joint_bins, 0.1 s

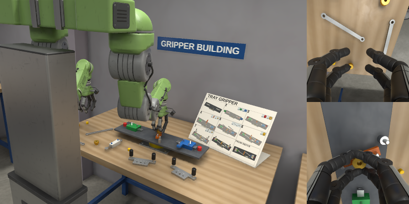R joints -19 18 38 45 136 125 -24, 571 -26 944, 0 0 -100, -100 2 0, 0, tips 19 -10 148, 18 -1 145, -18 9 147, -18 2 143. L joints 30 -12 59 71 106 164 81, 429 398 1009, 0 0 -100, -100 -9 0, 30, tips 19 23 146, 18 -23 146, -18 -23 146, -18 23 147. Torso joints 817. Base. Camera -523 -667 1534, 80 51 -32, 54 -84 4

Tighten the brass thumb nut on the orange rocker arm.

128 130 123 133 127 130 167 0 128 128 128 128 128 128 128 128 128 128 128 128 128 128 128 128 128 128 128 59 128 128 128 128 128 128 128 128 128 128 128 128 128 128 128 128
